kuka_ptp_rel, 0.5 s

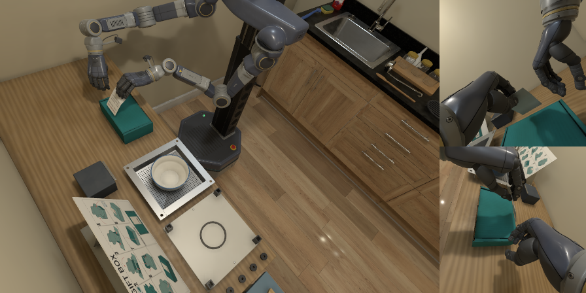R joints 29 71 -58 47 84 -79 -49, 629 -189 912, -11 1 -99, 50 86 -4, 20, tips 15 29 124, 21 64 125, 4 65 125, -12 65 122, -27 67 109. L joints -36 30 -6 80 -56 -49 54, 621 -71 959, 70 -1 -71, -71 1 -70, 0, tips 15 -44 123, 20 -55 125, 4 -55 125, -12 -51 121, -27 -53 109. Torso joints 555. Base. Camera 942 696 1814, -49 -30 -82, -74 64 21

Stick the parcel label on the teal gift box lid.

R: GRIP(19.9)
L: PTP_REL {A1 -1.11, A2 -2.86, A3 -0.23, A4 -0.49, A5 -4.39, A6 -0.57, A7 6.68}
